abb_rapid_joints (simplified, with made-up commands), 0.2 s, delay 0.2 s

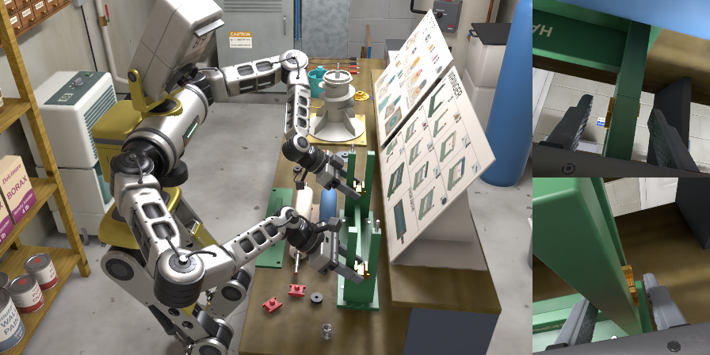R joints 76 53 -93 115 24 -59 -103, 551 -191 111, 80 7 -60, 8 -100 0, 48. L joints 98 33 -119 117 -152 74 -71, 525 127 109, 80 7 -60, -8 100 0, 60. Torso joints 358. Base. Camera 551 -1046 949, -19 80 -57, 98 21 -3
T_ROB_R: MoveAbsJ [76.3,53.3,-92.6,114.9,24.5,-59.4,-102.7], v10, fine, tool0;
T_ROB_R: g_MoveTo 48.1;
T_ROB_L: MoveAbsJ [97.8,33.1,-118.7,116.6,-151.6,73.7,-71.0], v10, fine, tool0;
T_ROB_L: g_MoveTo 60.1;
Set_torso [357.7];
Set_base [0.0,0.0,0.0];

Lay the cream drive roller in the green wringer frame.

T_ROB_R: MoveAbsJ [76.8,55.1,-92.3,118.6,24.8,-61.4,-102.3], v80, fine, tool0;
T_ROB_L: MoveAbsJ [98.8,33.9,-117.9,119.9,-150.5,76.0,-70.1], v80, fine, tool0;
